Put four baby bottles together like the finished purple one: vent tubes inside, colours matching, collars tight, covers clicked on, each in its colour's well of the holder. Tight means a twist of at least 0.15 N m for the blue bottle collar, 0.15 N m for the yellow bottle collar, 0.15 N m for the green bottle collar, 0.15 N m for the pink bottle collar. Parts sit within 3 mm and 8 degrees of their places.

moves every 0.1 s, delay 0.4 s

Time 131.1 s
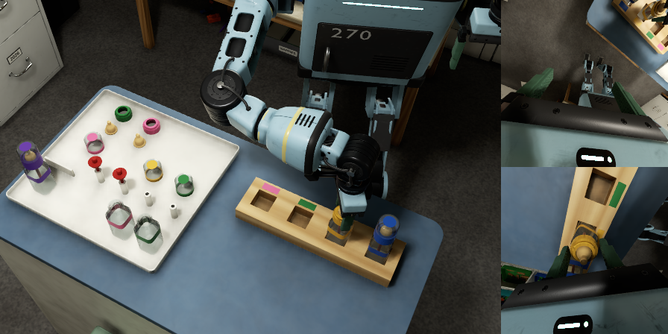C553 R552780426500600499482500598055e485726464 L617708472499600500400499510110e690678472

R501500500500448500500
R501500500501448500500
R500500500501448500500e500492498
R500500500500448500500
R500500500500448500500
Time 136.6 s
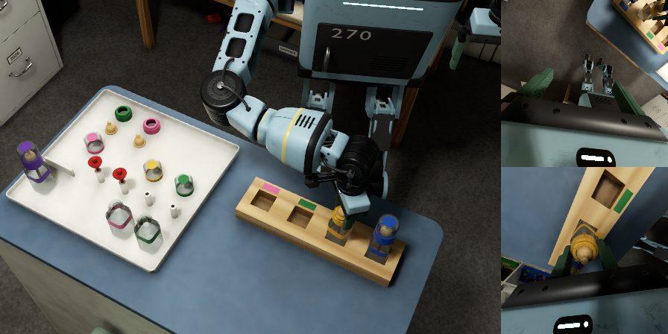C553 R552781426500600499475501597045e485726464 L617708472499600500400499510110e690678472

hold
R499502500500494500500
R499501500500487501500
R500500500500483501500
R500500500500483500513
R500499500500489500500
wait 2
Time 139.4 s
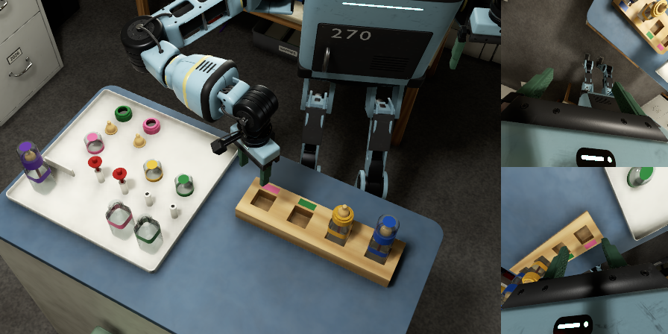C553 R502768446500600500434500575062e441716493 L617708472499600500400499510110e690678472

R454515521501494500500
R455517521500494500500
R455519520500494500500
R456521520500494501500
R457522519500494501500
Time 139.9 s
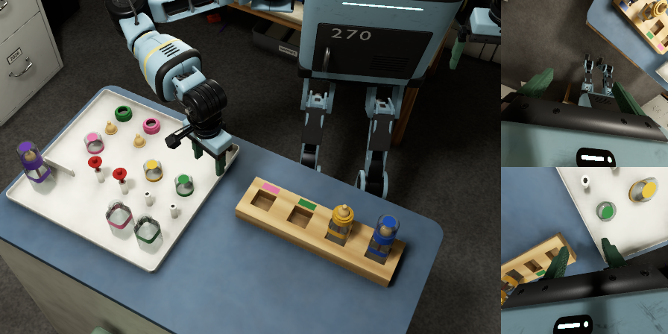C553 R473775457500600500424500566062e429713517 L617708472499600500400499510110e690678472

R458524518500494500500
R461525518501494500500
R471520514500493500500
R480514509500494500500
R490507504
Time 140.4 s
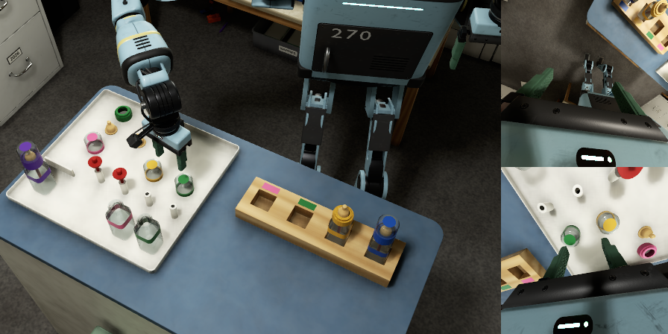C553 R451785466500600499418500557062e425708536 L617708472499600500400499510110e690678472

R498502501500499501500
hold
R500500500
R500502500
R500514499
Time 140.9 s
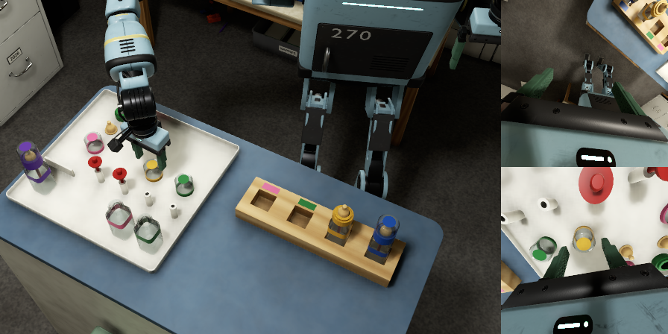C553 R437795472500600500413500549062e425707541 L617708472499600500400499510110e690678472

R500526498
R501526499
R500519500
R500509500
hold
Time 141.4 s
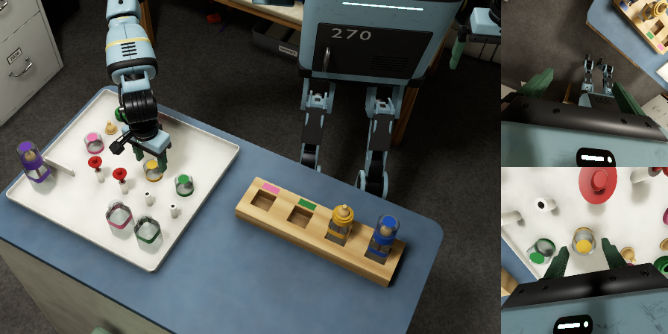C553 R437799472500600500413500549062e425708540 L617708472499600500400499510110e690678472

hold
R500500500500500500479
hold
hold
hold
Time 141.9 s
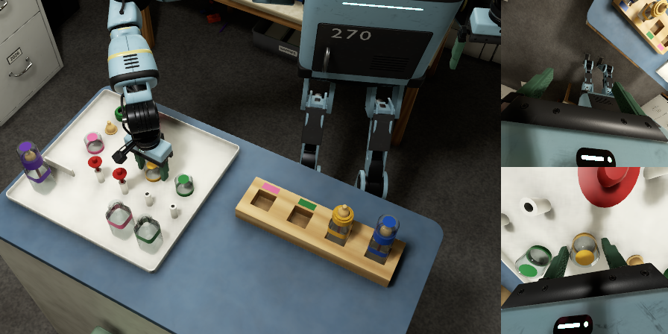C553 R437805472500600500413500549062e425711537 L617708472499600500400499510110e690678472

R500498500
R501484499500500500494
R503468498
R513460494
R525460489
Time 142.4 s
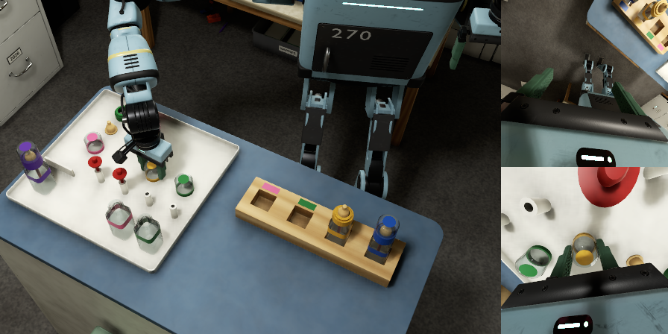C553 R437805472500600500413500549045e425711537 L617708472499600500400499510110e690678472

R534465485
R540471482e500502482
R543475480500499499500
R543477480
R545480481
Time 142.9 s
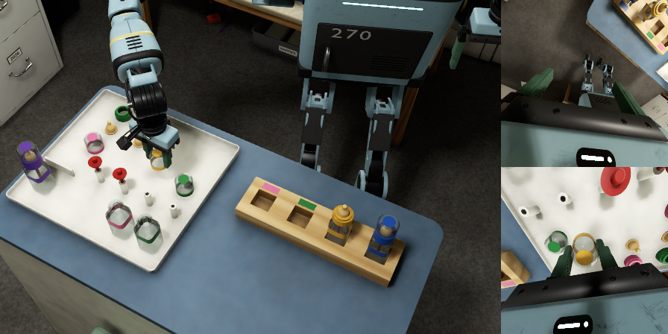C553 R445787469499600499413500548044e425707539 L617708472499600500400499510110e690678472

R545481480
R546483479
R547485479e512505457
R547486479500499500500
R547487480
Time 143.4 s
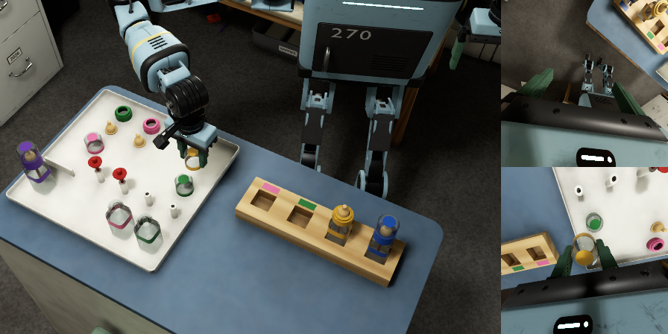C553 R469774459500600500412500547044e427710525 L617708472499600500400499510110e690678472

R547488479
R547489479
R548489479
R548491479499499499500e532498459
R548492479
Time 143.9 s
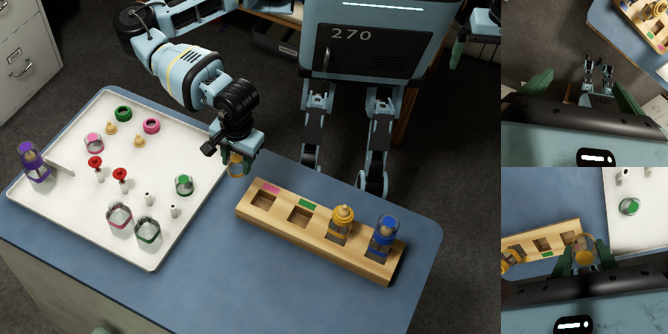C553 R495766449500600500412500547044e435714502 L617708472499600500400499510110e690678472

R548493480
R548494480
R548497479500499500500
R548499479
R547500480e544496477
